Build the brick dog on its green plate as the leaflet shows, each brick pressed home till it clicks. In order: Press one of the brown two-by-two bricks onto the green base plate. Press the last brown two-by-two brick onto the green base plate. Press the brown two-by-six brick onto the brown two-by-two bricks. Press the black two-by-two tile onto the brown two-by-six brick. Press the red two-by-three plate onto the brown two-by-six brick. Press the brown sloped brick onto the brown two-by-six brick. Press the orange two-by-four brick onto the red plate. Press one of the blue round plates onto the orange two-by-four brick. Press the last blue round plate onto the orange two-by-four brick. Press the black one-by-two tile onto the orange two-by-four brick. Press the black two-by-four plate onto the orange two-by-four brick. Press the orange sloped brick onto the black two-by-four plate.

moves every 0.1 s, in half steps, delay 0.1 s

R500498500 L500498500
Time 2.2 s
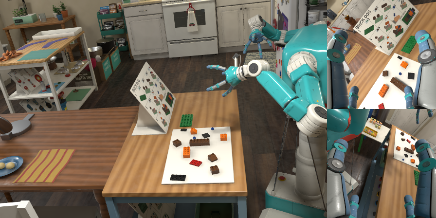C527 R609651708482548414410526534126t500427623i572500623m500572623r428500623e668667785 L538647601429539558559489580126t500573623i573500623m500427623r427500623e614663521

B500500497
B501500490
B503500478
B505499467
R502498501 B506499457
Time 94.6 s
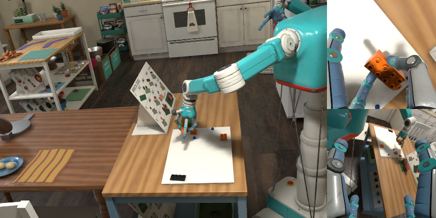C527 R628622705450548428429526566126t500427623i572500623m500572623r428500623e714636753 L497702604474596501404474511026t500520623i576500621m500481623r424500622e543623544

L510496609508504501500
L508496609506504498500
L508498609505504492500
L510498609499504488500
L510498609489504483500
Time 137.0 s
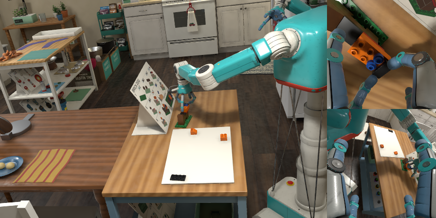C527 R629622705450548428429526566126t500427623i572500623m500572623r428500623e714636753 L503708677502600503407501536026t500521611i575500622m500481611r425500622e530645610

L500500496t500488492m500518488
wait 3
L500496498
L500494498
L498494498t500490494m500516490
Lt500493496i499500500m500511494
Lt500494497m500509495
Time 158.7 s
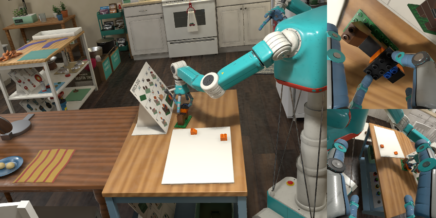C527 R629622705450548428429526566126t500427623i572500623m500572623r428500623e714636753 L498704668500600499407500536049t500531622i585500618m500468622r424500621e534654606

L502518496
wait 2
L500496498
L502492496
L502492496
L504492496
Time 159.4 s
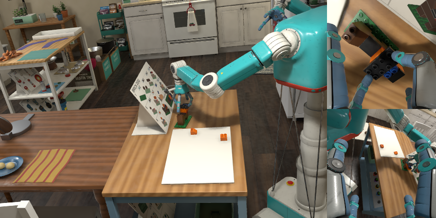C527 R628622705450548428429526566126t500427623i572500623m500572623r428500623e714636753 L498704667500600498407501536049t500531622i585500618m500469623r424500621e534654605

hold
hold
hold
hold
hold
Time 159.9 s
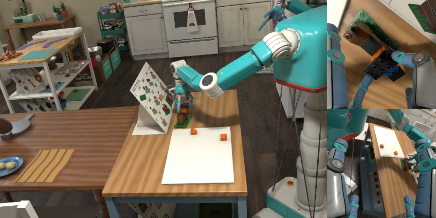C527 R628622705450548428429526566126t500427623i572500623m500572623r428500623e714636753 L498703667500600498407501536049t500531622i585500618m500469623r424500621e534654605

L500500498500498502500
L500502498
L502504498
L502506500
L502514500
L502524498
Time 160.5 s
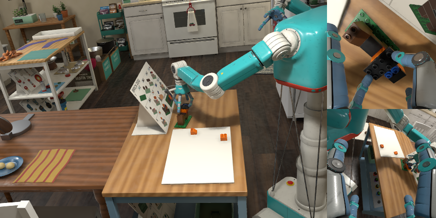C527 R628622705450548428429526566126t500427623i572500623m500572623r428500623e714636753 L498704667499600498406500535049t500531622i585500618m500469623r424500621e534654605

hold
L500522498
L500520500
L502518498
L502518498
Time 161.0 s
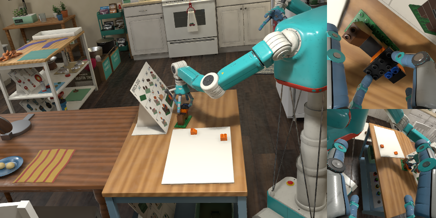C527 R629622705450548428429526566126t500427623i572500623m500572623r428500623e714636753 L498704667499600499406500535049t500531622i585500618m500468622r424500621e534654605

hold
hold
L500494500
L500490500
L500490500
hold
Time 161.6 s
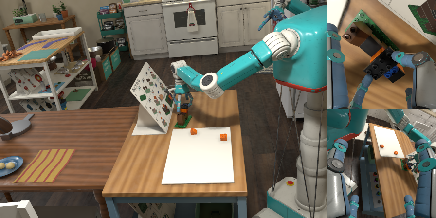C527 R628622705450548428429526566126t500427623i572500623m500572623r428500623e714636753 L498704667500600498406500535049t500531622i585500618m500469623r424500621e534654605

L502494498
hold
L500496500
hold
hold
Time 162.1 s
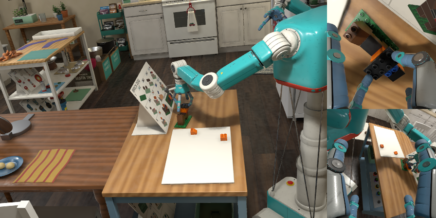C527 R628622705450548428429526566126t500427623i572500623m500572623r428500623e714636753 L498703667500600498406500535049t500531622i585500618m500469623r424500621e534653605

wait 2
L500500498
L500502498
L502504498
L502510500500502500500
L502520500
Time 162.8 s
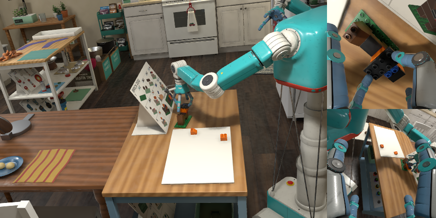C527 R628622705450548428429526566126t500427623i572500623m500572623r428500623e714636753 L498704667500600498406500535049t500531622i585500618m500469623r424500621e534654605

L502524498
hold
hold
hold
L500516498
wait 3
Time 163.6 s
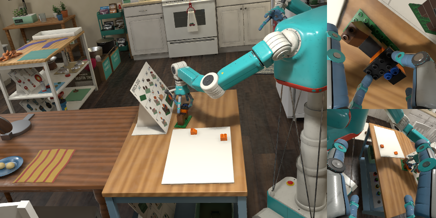C527 R629622705450548428429526566126t500427623i572500623m500572623r428500623e714636753 L498705667499600499407500536049t500531622i585500618m500468623r424500621e534654606

L500500500t500486495m500522492r498500500
L500502498t500496498i504500497m500509497r492500496
L502502498t500508500i506500495m500494500r485500492
Lt500512501m500489501r485500490
Lt500513501i506500495m500486501
Lt500512501i505500496m500491500r495500496
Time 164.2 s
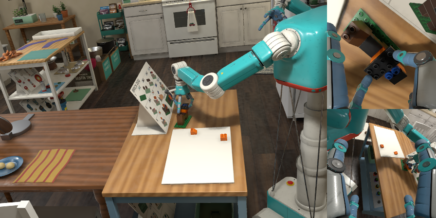C527 R629622705450548428429526566126t500427623i572500623m500572623r428500623e714636753 L498705667499600498407500536062t500538622i587500616m500463623r409500613e534654605

Lt500509501
L500496498i505500496m500499500r497500497
L500480498r497500497
L500462498500500502500t500501500r497500497
L500450498505506510500t500497500
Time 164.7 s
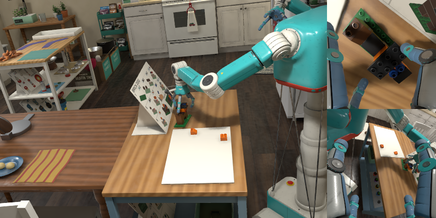C527 R628622705450548428429526566126t500427623i572500623m500572623r428500623e714636753 L498704667499600498407500536078t500548624i589500614m500456623r407500611e534654605

L502448496513514519500t500495500
L505452492516520523500i503500497
L507456490516520525500
L509458485514520527500
L510460479514520529500i504500497
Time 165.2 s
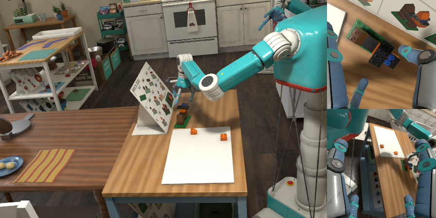C527 R628622705450548428429526566126t500427623i572500623m500572623r428500623e714636753 L499692667483598510414480547074t500544624i590500614m500456623r404500609e532651594

L512464469512522529500e507496430
L515466461508522529500
L520472453504524528500i503500497
L522476446500526528500i503500497
L527482438492528523500i503500497
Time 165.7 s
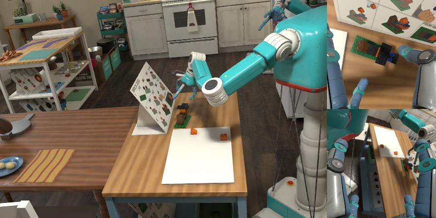C527 R628622705450548427429526566126t500427623i572500623m500572623r428500623e714636753 L502683658460589524434454560074t500543624i593500611m500456623r404500609e534648575

L527486434485528517500
L525490438479526506500i503500497
L525494442476524496500i503500497
L522498446475524488500
L520502445473524486500
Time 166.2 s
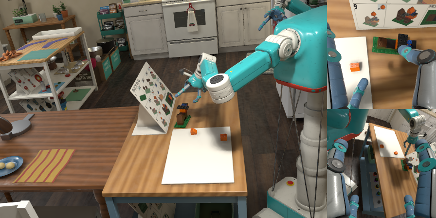C527 R628622705450548428429526566126t500427623i572500623m500572623r428500623e714636753 L509680642457587523457458580074t500543624i592500612m500456623r404500609e536636557

L520506445473524484500
L522510446477526484500
L522518444479530488500e517470467
L523528442482532495500
L520542447486532503500
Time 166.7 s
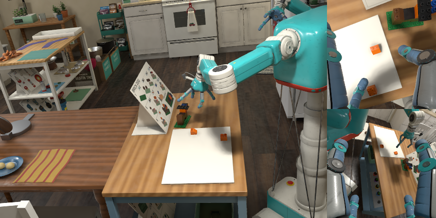C527 R628622705450548428429526566126t500427623i572500623m500572623r428500623e714636753 L515683627473596511476482595074t500543624i592500612m500456623r404500609e539624550

L517552457491532513500
L514560471494530520500
L510562481496528524500
L505560490496526520500
L502554496497522516500
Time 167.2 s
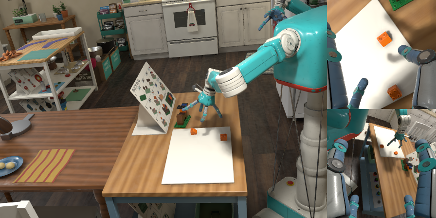C527 R628622705450548428429526566126t500427623i572500623m500572623r428500623e714636753 L519699616462592512509491599074t500543624i592500612m500456623r404500609e546628542

L502532500
L502510500500504502500
hold
hold
L487504507497500490500t500496500i504500496m500504500
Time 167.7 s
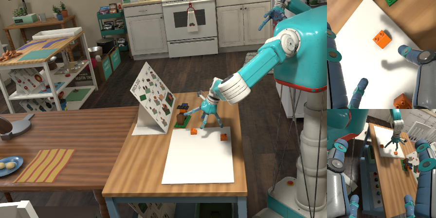C527 R628622705450548428429526566126t500427623i572500623m500572623r428500623e714636753 L519705616459590514517492598074t500543624i592500612m500456623r404500609e547632541

L475508516492500479500t500488500m500512500
L470510520492498475500t500488500m500512500
L470512520492498475500m500512500
L473512518492500475500t500494498i504500497m500508498r500500501
L475512518492500475500t500497500i504500496m500503500r499500500
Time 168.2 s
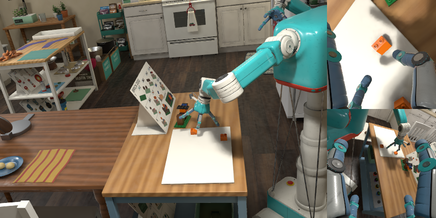C527 R628622705450548428429526566126t500427623i572500623m500572623r428500623e714636753 L513708620474596508515496599051t500532624i592500612m500468623r404500609e541633549

L475518516492498475500t500494498i503500497m500506498r501500501
L479522514492498475500t500489496i499500500m500515495r503500502
L487528511494500479500t500497499i501500499m500504499r500500499
L492530505495500486500t500504502i502500499m500496502r499500499
L496528502497500492500
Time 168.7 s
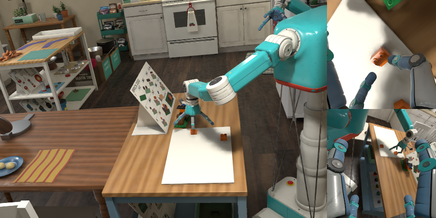C527 R628622705450548428429526566126t500427623i572500623m500572623r428500623e714636753 L508716625498600501514500599030t500523621i595500610m500479620r406500610e536642561

L500524500
L500512500
L500502498
L500498498
hold
Lt500495500m500504500
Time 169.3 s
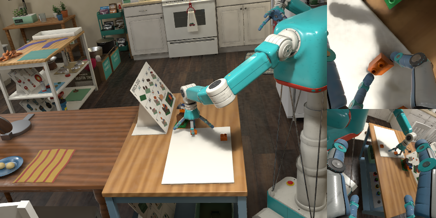C527 R628622705450548428429526566126t500427623i572500623m500572623r428500623e714636753 L507720625500600500514500599043t500528623i597500608m500472623r404500609e537644563

L500498498t500494500m500505500
L498500498t500494500m500505500
Lt500494500m500505500
L500498500t500494500m500505500
Lt500494500m500505500
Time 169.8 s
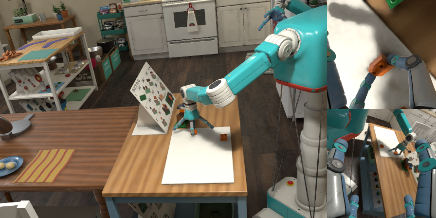C527 R628622705450548428429526566126t500427623i572500623m500572623r428500623e714636753 L507720624500600500514500599030t500521624i596500608m500477623r404500609e537644563

Lt500496498m500506498
Lt500489494i497500502m500517492r504500503
Lt500483490i495500504m500526485r505500504
Lt500481489i495500504m500528483r505500504
Li495500504r505500504
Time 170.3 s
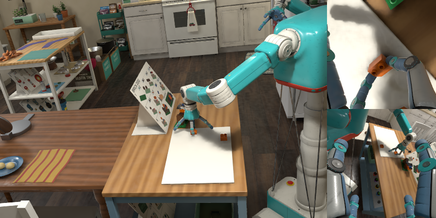C527 R628622705450548428429526566126t500427623i572500623m500572623r428500623e714636753 L507720625500600500514500599026t500518623i593500611m500479623r408500612e537644563

Li495500504r505500504
Li495500504r506500504
L500494500i494500504r506500504
L500478500i494500504r506500504
L500460498502498502500i494500504r506500503
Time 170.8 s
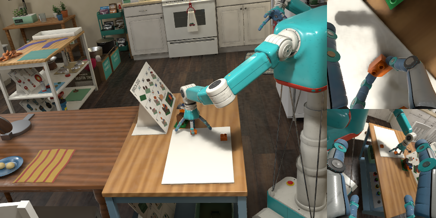C527 R628622705450548428429526566126t500427623i572500623m500572623r428500623e714636753 L507720625500600500514500599026t500518623i586500617m500479623r415500617e537644563

L502452498503490508500i494500503r506500503
L502452500507480517500r506500503
L502456500510476521500
L502460504512474523500i496500502r504500502
L499462508514472523500
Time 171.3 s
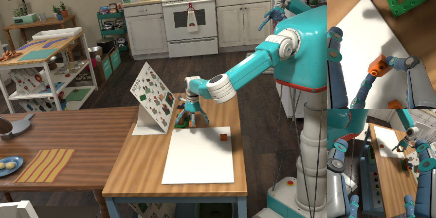C527 R628622705450548428429526566126t500427623i572500623m500572623r428500623e714636753 L507708625487599505500495600026t500518623i579500620m500479623r423500621e537637557

L499464514516472521500
L498468522517472519500
L496470528517472515500
L493472536517470509500
L493478540520468506500e500536522
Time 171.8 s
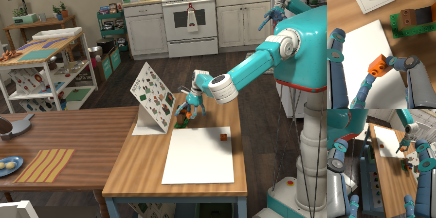C527 R628622705450548428429526566126t500427623i572500623m500572623r428500623e714636753 L505699631468594513476479595026t500518623i576500622m500479623r425500622e538636554

L493482544518468499500e500542528
L490486547516468495500
L488490549517468493500
L490494547515468489500
L490496545511468485500
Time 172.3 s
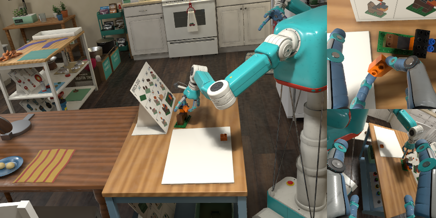C527 R628622705450548428429526566126t500427623i572500623m500572623r428500623e714636753 L503696644466592517448466578026t500518623i576500622m500479623r425500622e538646563

L490496545506470480500
L491496541500472478500
L491498539496472476500
L491498535494474475500
L493496536490474475500
